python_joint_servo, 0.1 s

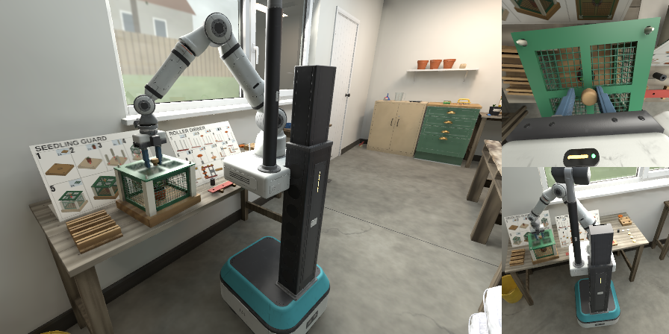R joints -68 30 109 0 41 56, 253 466 907, 0 0 -100, 21 -98 0, 40. Torso joints 483. Base. Camera -638 767 1209, 69 -64 -35, -68 -73 0
arm.servo_j([-1.179, 0.516, 1.903, -0.002, 0.718, 0.972])
arm.gripper.move(0.040)
torso.move(0.483)
base.move(0.000, 0.000, 0.000)

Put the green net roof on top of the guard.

arm.servo_j([-1.178, 0.518, 1.908, -0.001, 0.712, 0.970])
arm.gripper.move(0.050)
